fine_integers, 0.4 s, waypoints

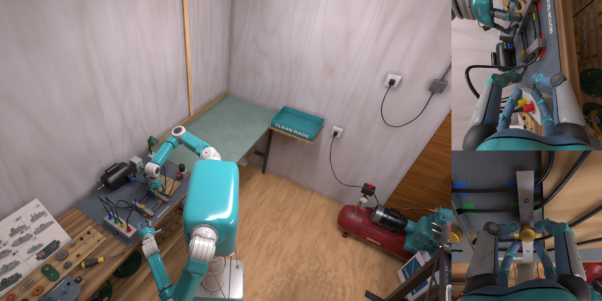R 387 -249 911, 0 0 -100, -97 -23 -1, 38, tips 0 -26 123, 25 0 123, 0 25 123, -25 0 123. L 385 16 945, 43 -84 -34, -79 -17 -59, 27, tips 0 20 123, 20 0 123, 0 -20 123, -20 0 123. Base. Camera -60 821 2226, 1 -76 -65, -100 -5 4
38729,-24920,91073,-24587,19456,-9,3760,0,-2560,12327,2543,0,12292,0,2540,12308,-2527,0,12313,38525,1570,94469,15154,-18495,16470,2657,0,2000,12298,1981,0,12292,0,-1998,12302,-1963,0,12286,0,0,0

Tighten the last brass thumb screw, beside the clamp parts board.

38684,-25003,90502,-28045,14053,31,2447,0,-1739,12331,1836,0,12298,0,1822,12316,-1811,0,12324,38510,1571,94464,15156,-18494,16467,2665,0,2004,12308,2028,0,12275,0,-2008,12311,-1997,0,12282,1,1,-2
